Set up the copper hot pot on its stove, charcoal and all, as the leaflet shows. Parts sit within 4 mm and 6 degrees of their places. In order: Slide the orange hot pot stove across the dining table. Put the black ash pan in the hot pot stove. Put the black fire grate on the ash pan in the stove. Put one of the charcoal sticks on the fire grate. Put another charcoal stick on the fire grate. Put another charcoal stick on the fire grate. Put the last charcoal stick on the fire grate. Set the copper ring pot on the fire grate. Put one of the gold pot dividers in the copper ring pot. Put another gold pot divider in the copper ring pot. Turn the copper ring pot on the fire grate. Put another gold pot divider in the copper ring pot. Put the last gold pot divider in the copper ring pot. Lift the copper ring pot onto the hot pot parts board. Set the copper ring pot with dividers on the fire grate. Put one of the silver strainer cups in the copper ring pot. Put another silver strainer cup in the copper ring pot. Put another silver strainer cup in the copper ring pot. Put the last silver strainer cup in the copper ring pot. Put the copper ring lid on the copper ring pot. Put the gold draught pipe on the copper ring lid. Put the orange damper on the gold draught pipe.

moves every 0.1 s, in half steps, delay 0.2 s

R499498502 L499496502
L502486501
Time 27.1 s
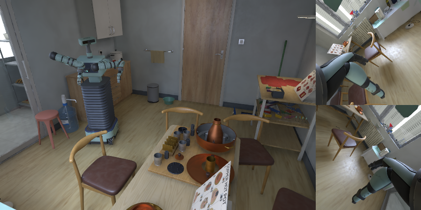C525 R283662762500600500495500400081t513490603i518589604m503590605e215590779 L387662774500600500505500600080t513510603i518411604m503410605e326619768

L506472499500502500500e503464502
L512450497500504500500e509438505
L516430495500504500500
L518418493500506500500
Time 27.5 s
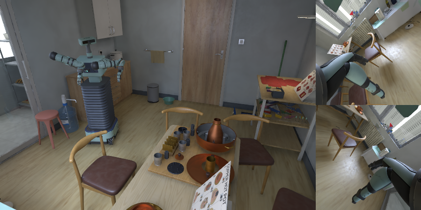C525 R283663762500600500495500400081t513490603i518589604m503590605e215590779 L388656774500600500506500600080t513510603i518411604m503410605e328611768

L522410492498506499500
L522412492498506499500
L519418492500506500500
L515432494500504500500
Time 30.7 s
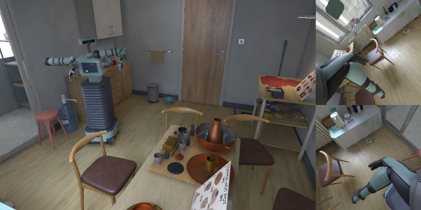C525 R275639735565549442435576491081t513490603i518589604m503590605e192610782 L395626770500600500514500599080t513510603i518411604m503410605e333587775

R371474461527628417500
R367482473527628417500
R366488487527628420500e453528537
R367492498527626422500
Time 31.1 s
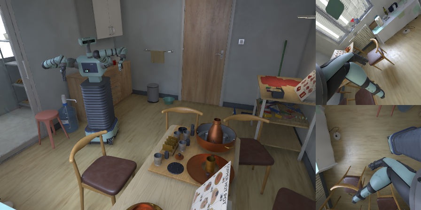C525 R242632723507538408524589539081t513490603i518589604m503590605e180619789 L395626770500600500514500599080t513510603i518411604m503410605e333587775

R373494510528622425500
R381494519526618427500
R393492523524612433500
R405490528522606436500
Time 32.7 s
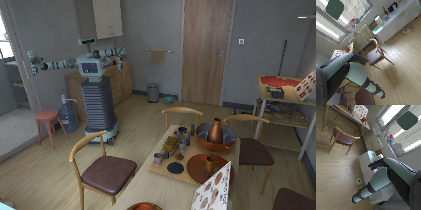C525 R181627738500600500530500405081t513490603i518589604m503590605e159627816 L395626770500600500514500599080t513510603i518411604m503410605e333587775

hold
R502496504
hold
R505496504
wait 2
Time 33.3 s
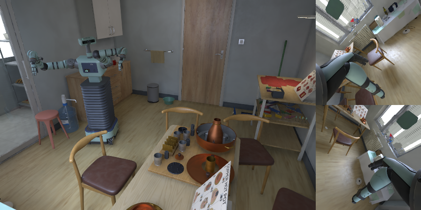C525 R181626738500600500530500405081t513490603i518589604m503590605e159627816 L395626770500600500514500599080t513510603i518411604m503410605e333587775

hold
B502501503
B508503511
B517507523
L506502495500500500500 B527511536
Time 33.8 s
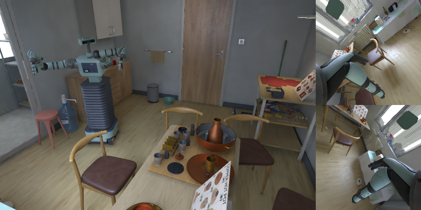C525 R182626737500600500531500405081t513490603i518589604m503590605e160627812 L396626771500600500513500599080t513510603i518411604m503410605e335587774

B535515546
B541518556
B546521564
B551523570
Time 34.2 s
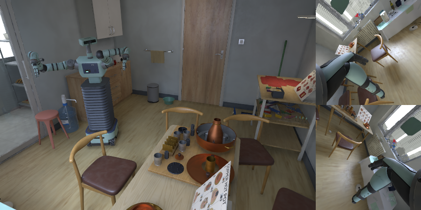C525 R203627712500600500542500409081t513490603i518589604m503590605e175627780 L411626771500600500501500600080t513510603i518411604m503410605e353588766

L502498507 B554524573
B555525576
B555526576
B553525572
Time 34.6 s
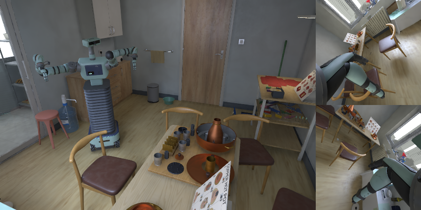C525 R255627670500600500563500422081t513490603i518589604m503590605e206627734 L442626778500600500476500597080t513510603i518411604m503410605e383587760

B550523568
B545520562
B539517553
B532514543
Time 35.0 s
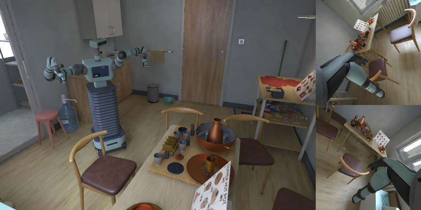C525 R301627647500600500576500435081t513490603i518589604m503590605e244627698 L465627789500600500458500591080t513510603i518411604m503410605e412587760

B524510533
B515506521
R494496505
B504500502
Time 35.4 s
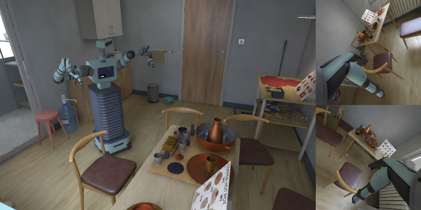C525 R334626637500600500584500446081t513490603i518589604m503590605e266627683 L478627798500600500447500585080t513510603i518411604m503410605e427587763

B508498503
B514496506
B521495509
B527494512
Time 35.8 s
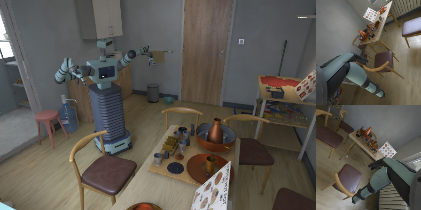C525 R336626635500600500585499447081t513490603i518589604m503590605e270627679 L478626798501600500446500584080t513510603i518411604m503410605e429588760

B533492514
B538491516
B543491519
B548490521
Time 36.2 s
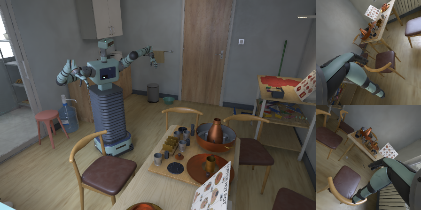C525 R348626623500600500587500450081t513490603i518589604m503590605e281627663 L484626791500600500443500582080t513510603i518411604m503410605e437588751

B552488523
B555488524
B559488526
B562487527
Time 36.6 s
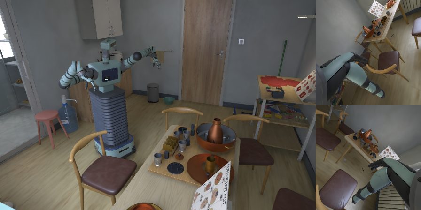C525 R369626604500600500590500456081t513490603i518589604m503590605e301627638 L494626781500600500438500578080t513510603i518411604m503410605e450588737

B564486528
B565486529
B566486529
B566486529
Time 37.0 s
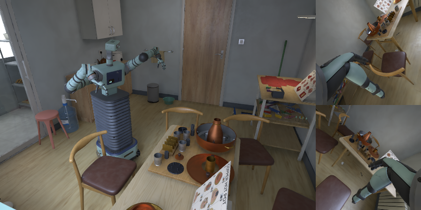C525 R402626580500600500593500465081t513490603i518589604m503590605e328627610 L509626767500600500431500572080t513510603i518411604m503410605e468588721

B566486529
B566486529
B564487528
B562487527
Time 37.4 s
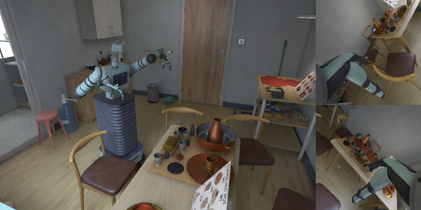C525 R435626559500600500596500473081t513490603i518589604m503590605e358627583 L525626756500600500424500566080t513510603i518411604m503410605e487587707

B559488526
B556488524
B552489523
B548490521
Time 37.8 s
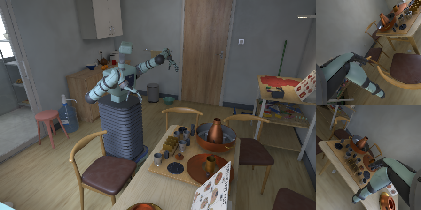C525 R466626544500600500598500481081t513490603i518589604m503590605e387627562 L540626747500600500419500559080t513510603i518411604m503410605e506587695

B543490519
B538491517
B534493515
B528494512
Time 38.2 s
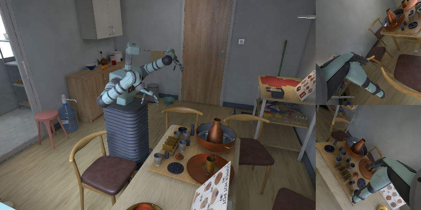C525 R487627535500600500599500486081t513490603i518589604m503590605e410627547 L550626742500600500416500555080t513510603i518411604m503410605e521587687

B521495509
B515496507
B510498504
hold
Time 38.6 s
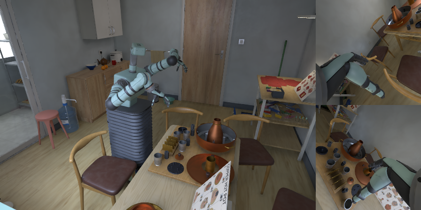C525 R502627530500600500599500490081t513490603i518589604m503590605e422627540 L557626739500600500415500552080t513510603i518411604m503410605e528587684

hold
hold
hold
hold
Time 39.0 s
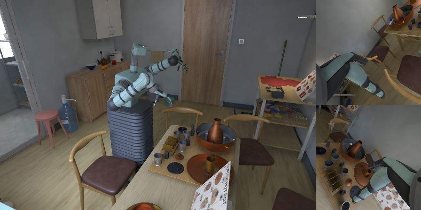C525 R503626530500600500600500490081t513490603i518589604m503590605e423627540 L558626739500600500414500551080t513510603i518411604m503410605e529587683

hold
hold
hold
hold
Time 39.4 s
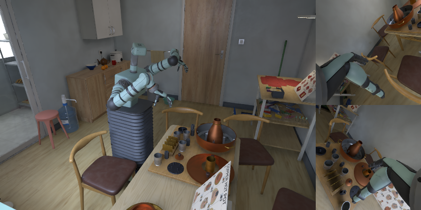C525 R503626529500600500600500490081t513490603i518589604m503590605e423627540 L558626739500600500414500552080t513510603i518411604m503410605e529587683

B505497503
B516492510
B526487516
B528485517
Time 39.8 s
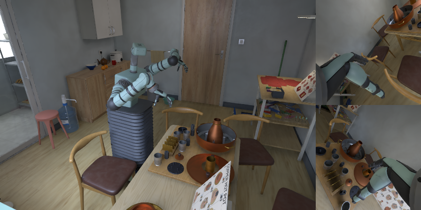C525 R506625529501600499600499491081t513490603i518589604m503590605e427627537 L558626739501600500414501550080t513510603i518411604m503410605e532588682

B521489513
hold
hold
hold
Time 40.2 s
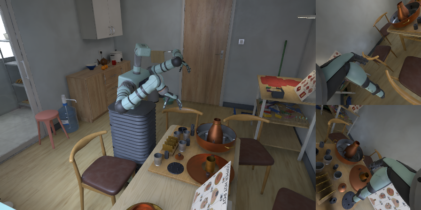C525 R521628520499600501600501495081t513490603i518589604m503590605e438627529 L565627732499600501412498547080t513510603i518411604m503410605e537587678

hold
hold
hold
hold
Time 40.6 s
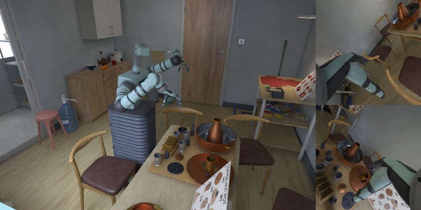C525 R517625524501600500600499495081t513490603i518589604m503590605e438627529 L561626736500600500412500547080t513510603i518411604m503410605e537588678

hold
hold
hold
R500500503 L500502503
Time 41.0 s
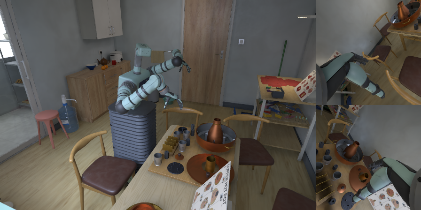C525 R518627523500600500600500495081t513490603i518589604m503590605e438627529 L563626734500600501412500547080t513510603i518411604m503410605e537587678

R503512500e501506498 L504510498e508518496
R504524498e498514496 L504522498e511530496
R502534501e498526493 L502534501502500501500e512538497
R500542503502500501500e498536493 L500544503e515544497
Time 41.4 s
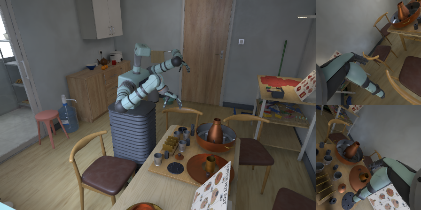C525 R519630523500600500600500495081t513490603i518589604m503590605e437629529 L563629734500600500412500547080t513510603i518411604m503410605e538591678

R499548502e495538494 L500550503e520548498
R499542502e496536495 L499542502e517542498
R498532503e499530494 L498532503499500502500e512534497
R496532502e502532494 L498532503e512534497
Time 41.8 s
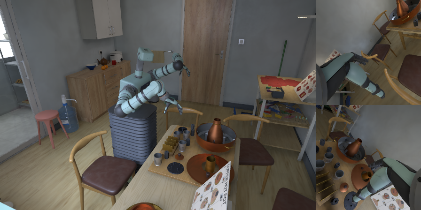C525 R519640523499600501600501495081t513490603i518589604m503590605e436637527 L563639734499600501412499547080t513510603i518411604m503410605e542600677

R499538502e502538494 L499538502e514538495
R500534503e504534495 L500536503e512536497
R499538502e502536494 L500540503e515540497
R496540502e502540494 L498540503e515542497
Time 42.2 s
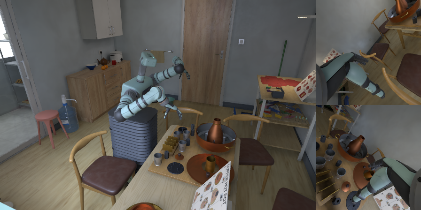C525 R519649523499600501600501495081t513490603i518589604m503590605e435644526 L563648734499600501412499547080t513510603i518411604m503410605e544607677

R496538502e502540494 L498540503e515540497
R498538503e502538494 L498540503e515540497
R498536503e501536496 L498538503e514540498
R495536504e504540495 L498536503e512538497
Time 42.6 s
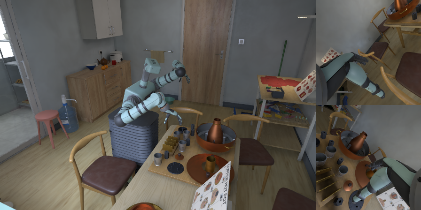C525 R519659522499600501600501495081t513490603i518589604m503590605e434653525 L563658734499600501412499547080t513510603i518411604m503410605e547615677

R495536504e504544495 L496536502e512538497
R495528504e505540496 L495532504e511534499
R492516504498500499500e508536496 L495522504e506528499
Re507524498 L495508504500500497500e500518500
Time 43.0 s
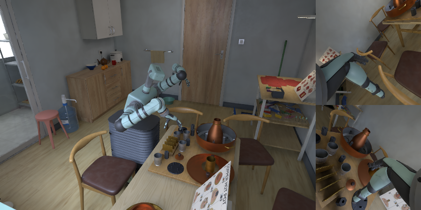C525 R519667523500600501600500495081t513490603i518589604m503590605e435662524 L563666734499600501412499547080t513510603i518411604m503410605e549622678

R494496505 L495498504
L496496505
hold
hold
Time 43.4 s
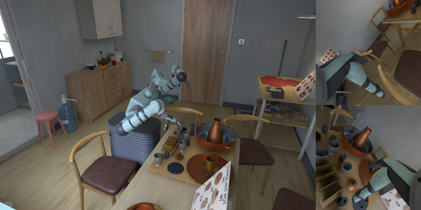C525 R518667523500600500600500495081t513490603i518589604m503590605e435666524 L562667735500600501412500547080t513510603i518411604m503410605e548622678

R500502500
hold
R500500503501496498500
R506502505502488497500
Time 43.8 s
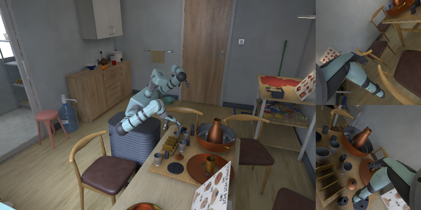C525 R518667523500600500600500495081t513490603i518589604m503590605e435666524 L562667735500600501412500547080t513510603i518411604m503410605e549623678

R516504505504482495500e504492501
R524506506506476492500e507490501
R532506505508470486500e511496499
R539502502512468479500e514496498
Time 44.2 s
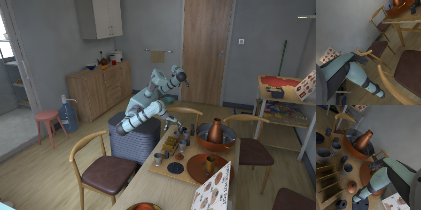C525 R521668524503600503600497505081t513490603i518589604m503590605e436665524 L562668735500600501412500547080t513510603i518411604m503410605e549623678

R544500499512468471500e514498498
R551494489514472463500e514500498
R557486476513482454500e518502496
R560478455510494447500e517498498
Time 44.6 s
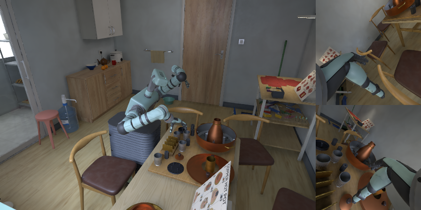C525 R533669523521596516592475530081t513490603i518589604m503590605e439663524 L562667735500600501412500547080t513510603i518411604m503410605e549623678

R557474430509506443500e520496498
R552470401503522441500e516498499
R541470369497542445500e516494499
R519476338491558453500e514492501
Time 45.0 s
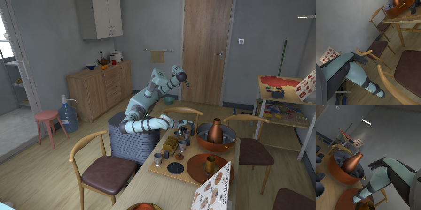C525 R547663508558579519575439525081t513490603i518589604m503590605e442662523 L562668735500600501412500547080t513510603i518411604m503410605e549623678

R491484313487572462500e512494501
R456494299482584474500e507494501
R425508300481588488500e507498501
R398522312483590502500e510496500
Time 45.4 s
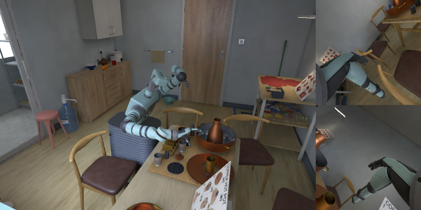C525 R546659467578559477560420497081t513490603i518589604m503590605e444660524 L562668735500600501412500547080t513510603i518411604m503410605e549623678

R379534333486588515500e513494500
R362534358492582524500
R353532386500576530500
R352530413503568532500
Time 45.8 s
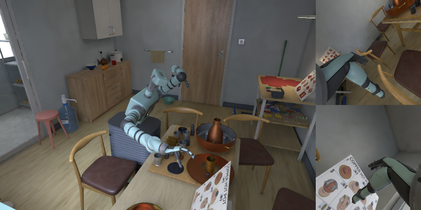C525 R520667427543559432555423468081t513490603i518589604m503590605e445658524 L562668735500600501412500547080t513510603i518411604m503410605e549623678

R359524437505558532500
R373522458510550530500
R392516477512542527500
R410510489511532521500
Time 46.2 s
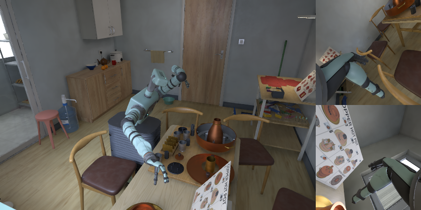C525 R487674411497567426551438441081t513490603i518589604m503590605e445656524 L562668735500600501412500547080t513510603i518411604m503410605e549623678

R431506497511524516500
R453502502509516512500e513496500
R475500503504508508500e514494498
R492496504500504503500
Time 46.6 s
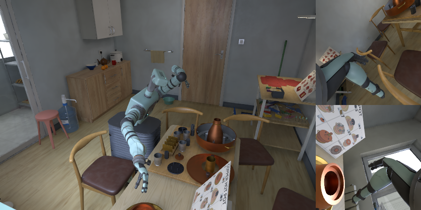C525 R472677410476571434546448428081t513490603i518589604m503590605e445656524 L562668735500600501412500547080t513510603i518411604m503410605e549623678

hold
hold
hold
hold
